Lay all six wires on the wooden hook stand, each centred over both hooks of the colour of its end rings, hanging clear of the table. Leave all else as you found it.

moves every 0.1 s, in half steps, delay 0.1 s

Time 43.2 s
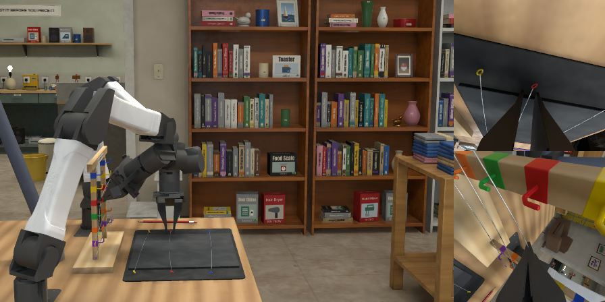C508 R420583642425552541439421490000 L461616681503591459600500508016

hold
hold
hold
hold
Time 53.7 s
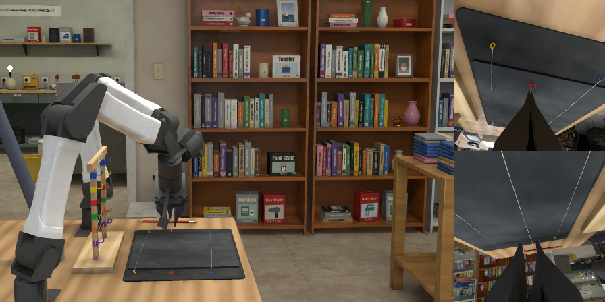C508 R464598647494575566400497495018 L461605680503591459600500508000

R519510511514498489500
R521530512515498485500
R519544506513502482500
R516544503508502482500
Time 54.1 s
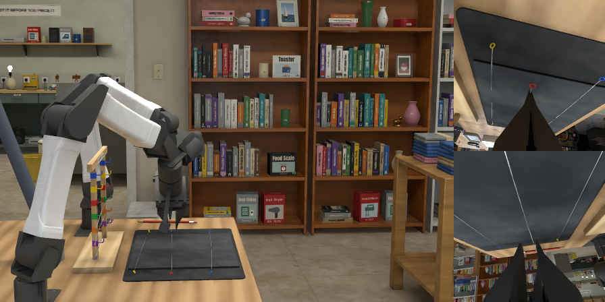C508 R464602647496574567400499495018 L461605680503591459600500508000

R513534501505504483500
R514520504505504485500
R512512503503504488500
R508508501
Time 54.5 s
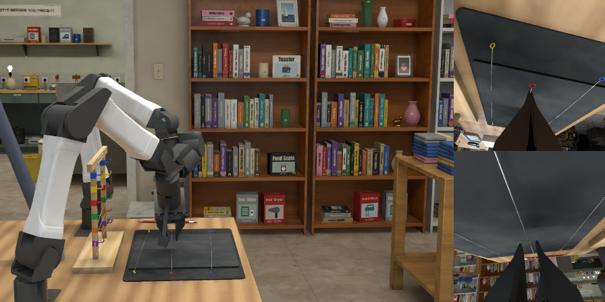C508 R464608646498573568400502495018 L461605680503591459600500508000

hold
hold
hold
R502502501
